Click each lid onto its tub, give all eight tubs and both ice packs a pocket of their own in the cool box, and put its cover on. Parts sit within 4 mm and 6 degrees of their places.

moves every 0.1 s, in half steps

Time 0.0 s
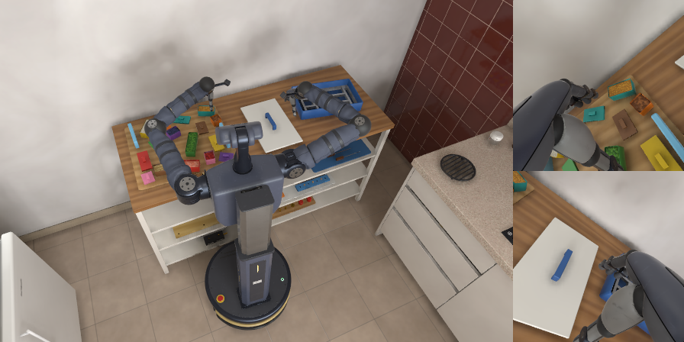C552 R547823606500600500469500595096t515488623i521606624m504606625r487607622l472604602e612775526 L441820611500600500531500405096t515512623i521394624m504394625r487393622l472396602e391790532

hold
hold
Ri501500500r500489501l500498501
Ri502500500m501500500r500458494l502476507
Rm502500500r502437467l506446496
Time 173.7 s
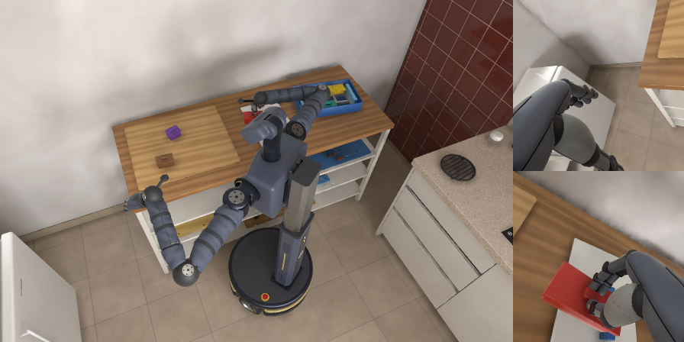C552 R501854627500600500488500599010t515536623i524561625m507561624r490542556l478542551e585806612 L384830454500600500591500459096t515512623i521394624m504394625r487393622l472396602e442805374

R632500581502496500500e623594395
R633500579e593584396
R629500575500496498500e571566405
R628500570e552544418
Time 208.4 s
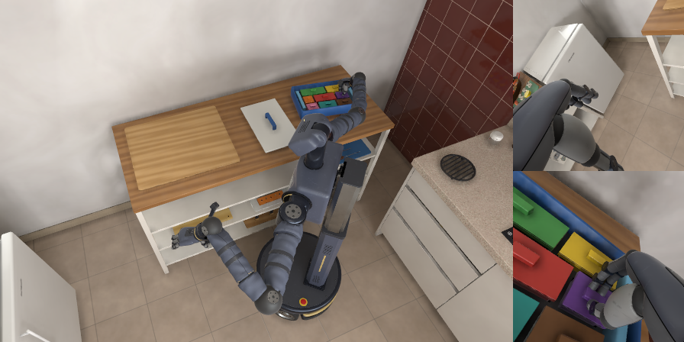C552 R637874695499600503478497597010t515536623i524561625m506561624r490543556l478542550e631826593 L439830415500600500598500481096t515512623i521394624m504394625r487393622l472396602e513805351

hold
R502502500
hold
hold
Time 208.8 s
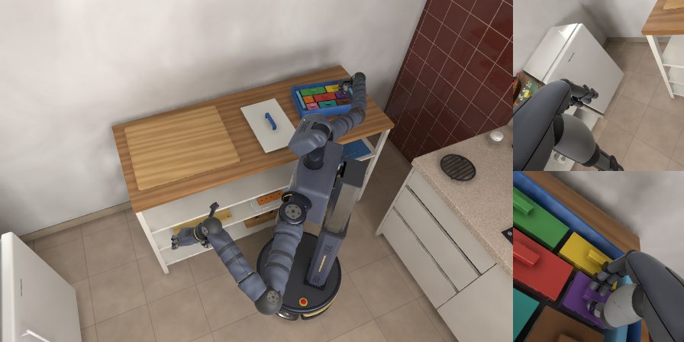C552 R637874695499600502478497597010t515536623i524561625m506561624r490543556l478542550e631826593 L439830415500600500598500481096t515512623i521394624m504394625r487393622l472396602e513805351

Rt502518492i498489496m500491496
R500500500t501506498i499496499m500497499
R500498500t500499500i500501500m500501500
R500492500t500498500i500502500m499502500
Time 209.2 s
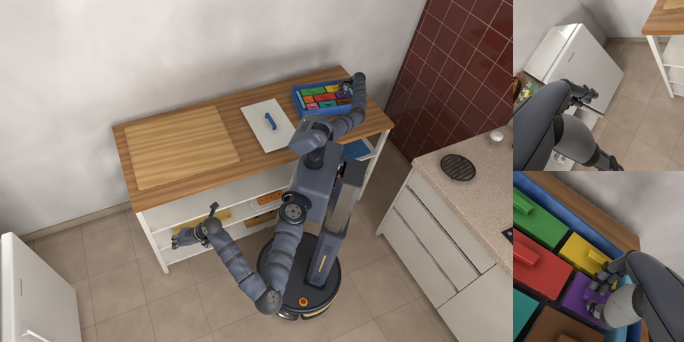C552 R637874695499600502478497597014t515533623i524562625m507562625r490543556l478542550e631826593 L439830415500600500598500481096t515512623i521394624m504394625r487393622l472396602e513805351

R500478500t500498500i500503500m500503500
R494466497500498500500t500497500i500504500m500504500
R480458488500490500500t500494500i500504500m500504500r500498503l500498504
R459460479500482498500t500494501i500503500m500503500r500497504l501497504
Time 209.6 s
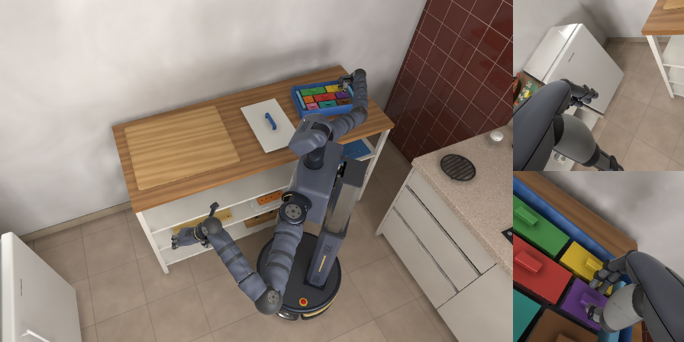C552 R634866693499600503473497596023t515529623i524566625m506567625r490542558l478541553e633823592 L439830415500600500598500481096t515512623i521394624m504394625r487393622l472396602e513805351

R431474466500470498500r500500505l500499504
R406492454500458500500t500498501r500499503l500500502
R392500445498450500500t500499500i500501500r500500502l500500502
R386500442498448500500r500500502
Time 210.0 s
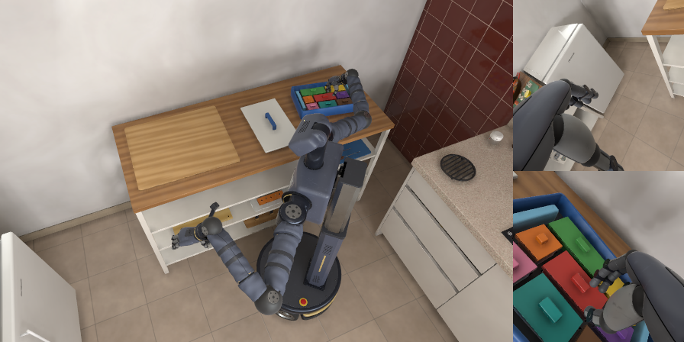C552 R614864683500600502444498583027t515526624i524568625m506568625r490541562l478540556e637826586 L439830415500600500598500481096t515512623i521394624m504394625r487393622l472396602e513805351

R382500443498448500500m500501500r500500502l500500502
R382502443498448500500r500500502
R382500441498448500500r500500502l501500502
R382500441500448502500r500500502
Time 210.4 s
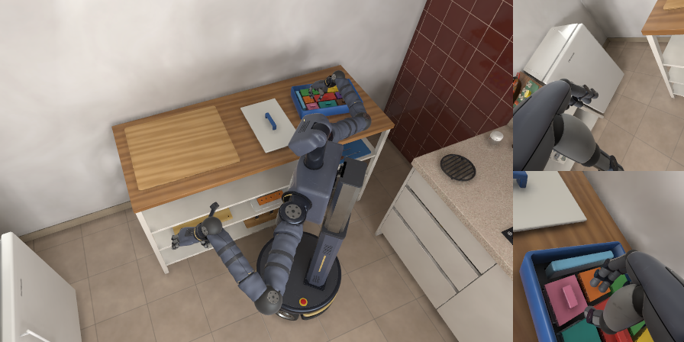C552 R589864670500600502417499556028t515526624i524568625m506569625r490541565l478540558e637828585 L439830415500600500598500481096t515512623i521394624m504394625r487393622l472396602e513805351

R382500443500448502500
R382500443498448500500r500499501l500499501
R382500441498448500500e470500535
R382500441498448500500e465498539
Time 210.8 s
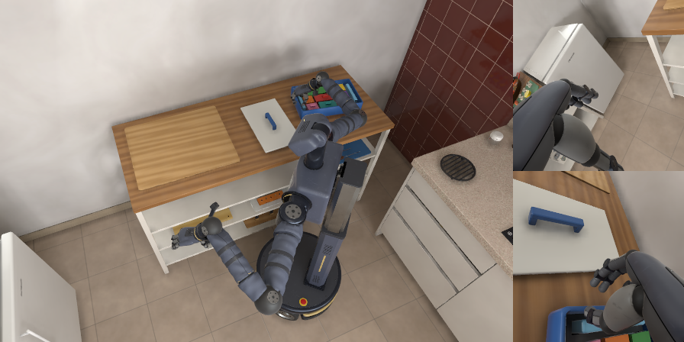C552 R563864658500600501402500520028t515526624i524568625m506569625r490540566l478539559e633828591 L439830415500600500598500481096t515512623i521394624m504394625r487393622l472396602e513805351

R384500444498448502500e458490546
R384500444498448502500e453482549
R386500444500450500500e447474552
R390500445500452500500e440468553
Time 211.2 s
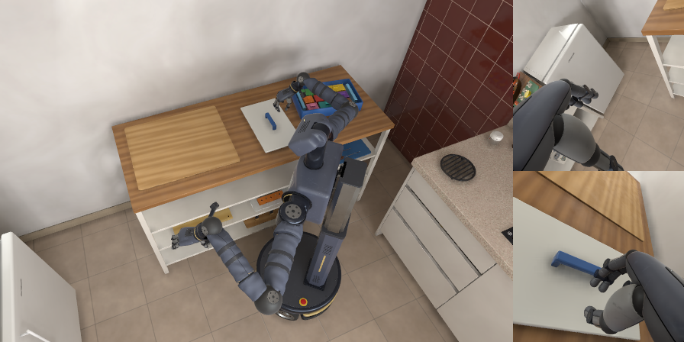C552 R538865645501600501402501481028t515526624i524568625m506569625r490540566l478539559e622824601 L439830415500600500598500481096t515512623i521394624m504394625r487393622l472396602e513805351

R406506454498458502500
R427514465498468502500
R457522479500482502500
R481524491500492502500
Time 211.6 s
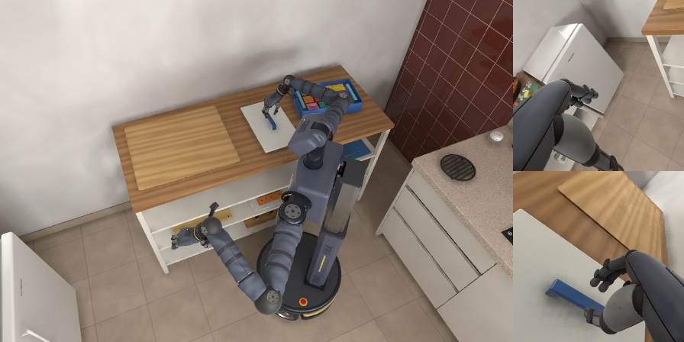C552 R524868638500600500408500462028t515526624i524568625m506569625r490540566l478539559e612817609 L438830415500600500598500481096t515512623i521394624m504394625r487393622l472396602e513805351

R496516497
R500504500500500500500
R502500500
hold
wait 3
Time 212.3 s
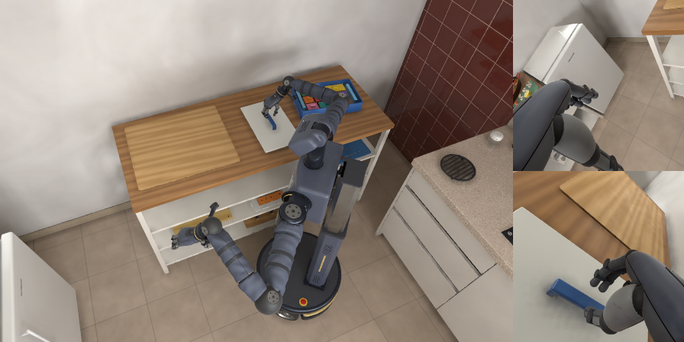C552 R524869638500600500408500461028t515526624i524568625m506569625r490540566l478539559e612817609 L439830415500600500598500481096t515512623i521394624m504394625r487393622l472396602e513805351

hold
R500500498
hold
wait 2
R500512502t500496500i500504500m500504500
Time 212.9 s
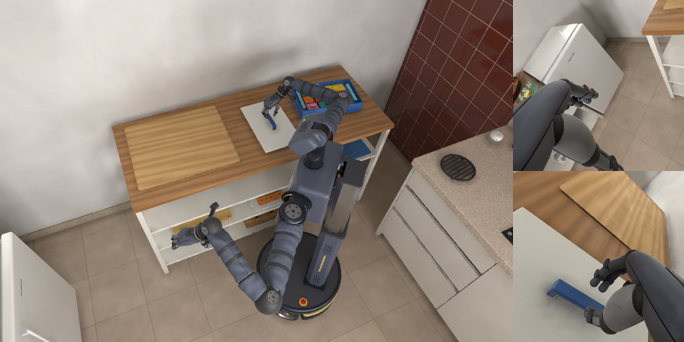C552 R524869638500600500408500461028t515526624i524568625m506569625r490540566l478539559e612817609 L439830415500600500598500481096t515512623i521394624m504394625r487393622l472396602e513805351

R502526502
R502534502
R500534502e495484505
R500526500e495482505
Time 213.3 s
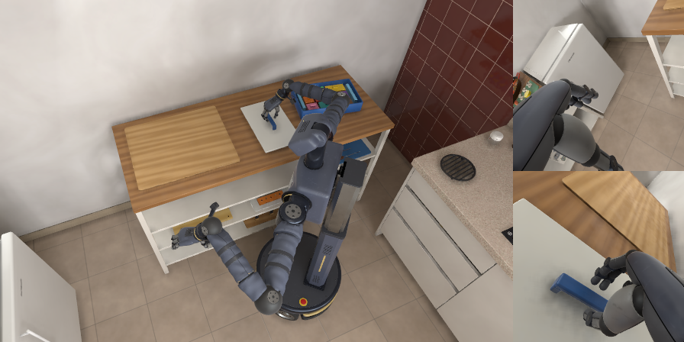C552 R524875639500600500408500461035t515522624i524572625m506572625r490540566l478539559e611815610 L439830415500600500598500481096t515512623i521394624m504394625r487393622l472396602e513805351

R500516500e495490503
Re498496502
hold
hold
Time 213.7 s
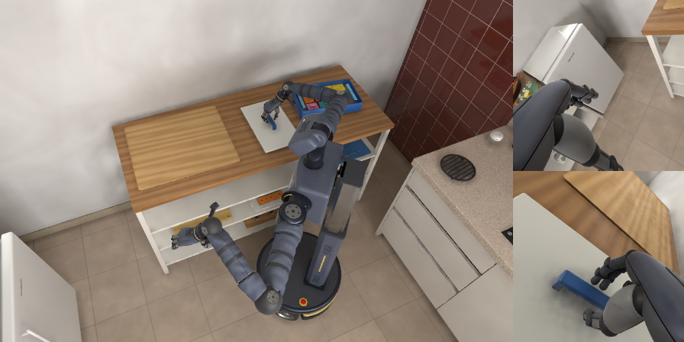C552 R524878639500600500408500461035t515522624i524572625m506573625r490540566l478539559e610814610 L439830415500600500598500481096t515512623i521394624m504394625r487393622l472396602e513805351

R500500498
Rt500504500i500497500m500497500
Rt500512500i500489500m500489500
Ri500489500m500489500
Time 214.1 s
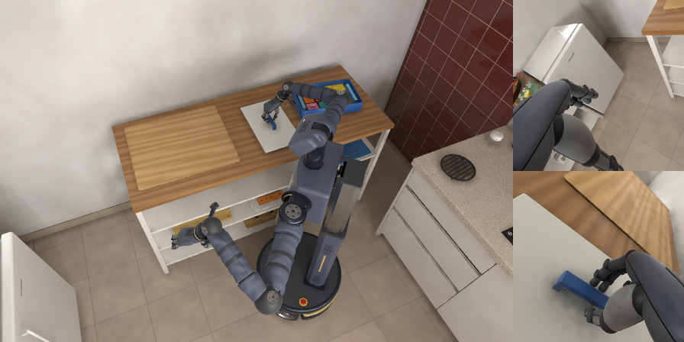C552 R524878639500600500408500461021t515529624i524565625m506566625r490540566l478539559e610814610 L439830415500600500598500481096t515512623i521394624m504394625r487393622l472396602e513805351

Rt500510500i499489500m500489500
Rt501502499i499500499m500500499
Rt501509497i499498499m500499498r500500498l501501498
Rt502515495i499496498m499496497r500500497
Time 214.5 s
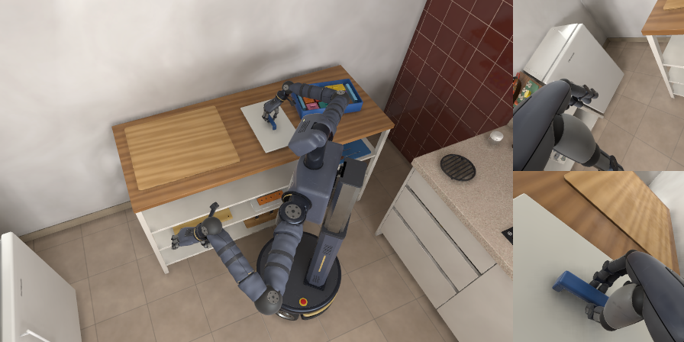C552 R524878639500600500408500461018t515531624i524564625m507564625r490540565l479539558e610814610 L439830415500600500598500481096t515512623i521394624m504394625r487393622l472396602e513805351

Rr500500497l501500497
R500496500t501514496i499492498m500492498r500500497l500500497
R500484500r500500497
R500464500m500492497r500500497l500501498
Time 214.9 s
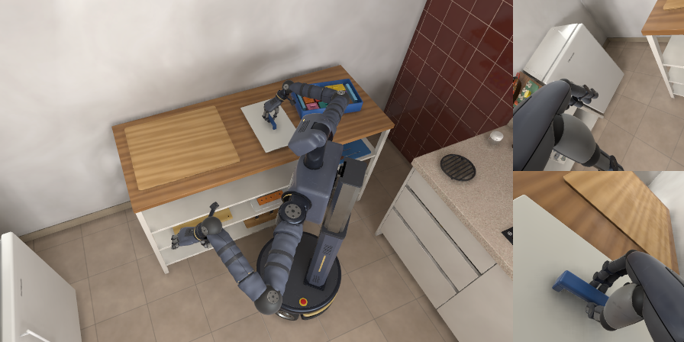C552 R525876639500600500408500461017t515531624i524564625m507564625r490540561l479540555e611814610 L439830416500600500598500481096t515512623i521394624m504394625r487393622l472396602e513805351

R498426500r500500497l501501498
R502396500
R513400506500508500500r500501498l500501498
R532428518500518500500
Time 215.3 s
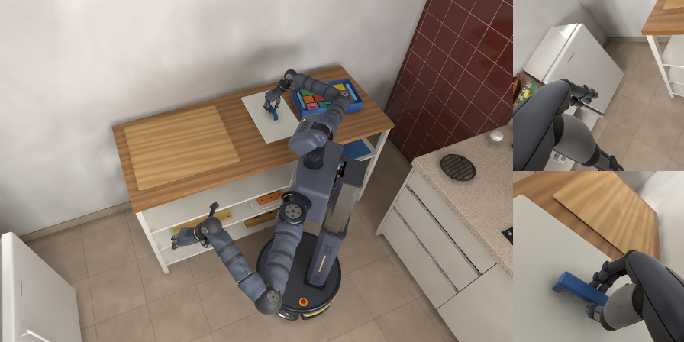C552 R526857640500600500406500465017t514531624i524563625m507564625r491540558l479541553e613814609 L438830415500600500598500481096t515512623i521394624m504394625r487393622l472396602e513805351

R561462535500534500500e541524472
R587486549500550500500r499501498l500501499e556536459
R605496560500560500500e559536451
R613498564500564500500
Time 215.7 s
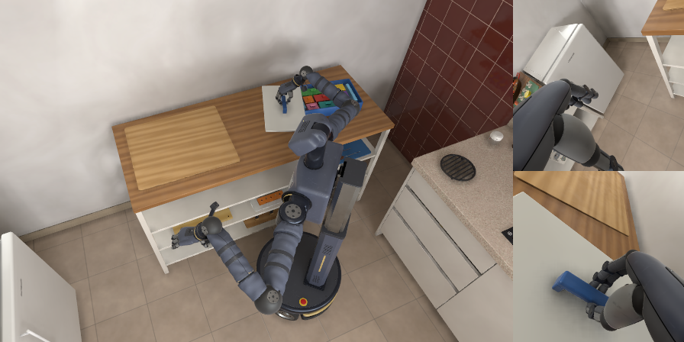C552 R546854651500600500400500503017t515531624i524563625m507563625r490541556l478542551e624821601 L439830416500600500598500481096t515512623i521394624m504394625r487393622l472396602e513805351

R615498566500566500500r500502499
R615498566500566498500
R613498566500566498500e535508461
R613498566500566498500e525508470
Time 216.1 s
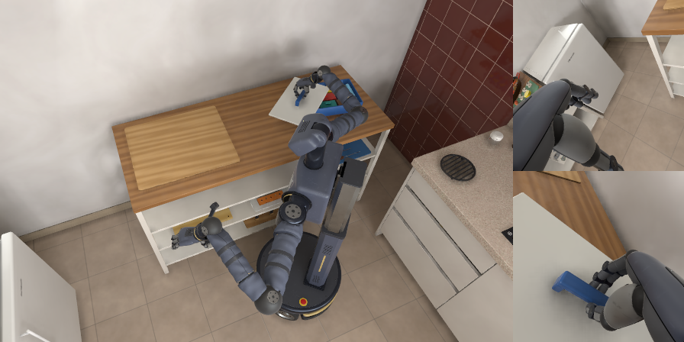C552 R571855666500600499414500551017t515531624i524563625m507563625r490543556l478542551e633823592 L439830415500600500598500481096t515512623i521394624m504394625r487393622l472396602e513805351

R615498566502566500500e522498475
R615498566502566498500e517490483
R615498566500566498500e510488491
R609496565500564498500e502486502
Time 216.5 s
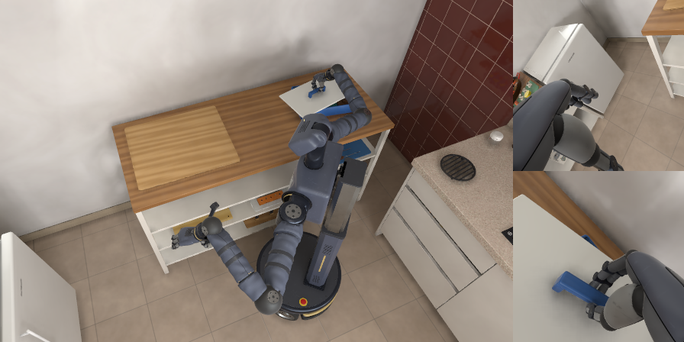C552 R596855680499600499449500586017t515531624i524563625m507563625r490543556l478542551e637822588 L439830415500600500598500481096t515512623i521394624m504394625r487393622l472396602e513805351

R597496559502556498500
R581496550502546498500
R552498531500532498500
R524496516500516498500
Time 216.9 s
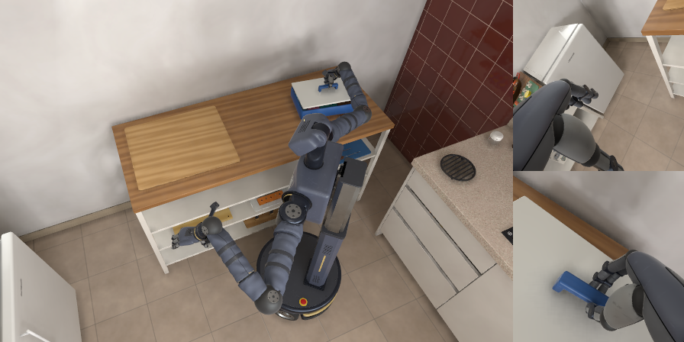C552 R612855689500600499477500597017t515531624i524563625m507563625r490543556l478542551e636820589 L439830416500600500598500481096t515512623i521394624m504394625r487393622l472396602e513805351

hold
hold
R498498500
hold
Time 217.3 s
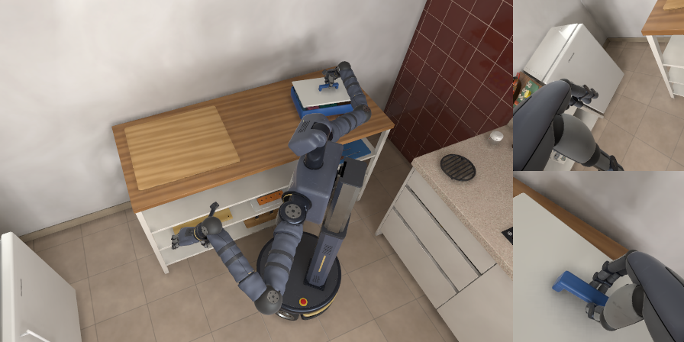C552 R612855690500600500478500597017t515531624i524563625m507563625r490543556l478542551e636819590 L439830416500600500598500481096t515512623i521394624m504394625r487393622l472396602e513805351

hold
R503506496496502497500
R507514493492504497500
R507516495492502497500
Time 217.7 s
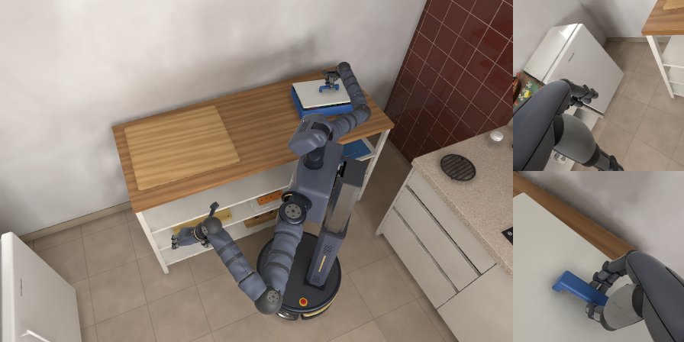C552 R613857689502600496479504598017t515531624i524563625m507563625r490543556l478542551e636819590 L439830416500600500598500481096t515512623i521394624m504394625r487393622l472396602e513805351

R502516498
R497510504
R497504506
R494500509
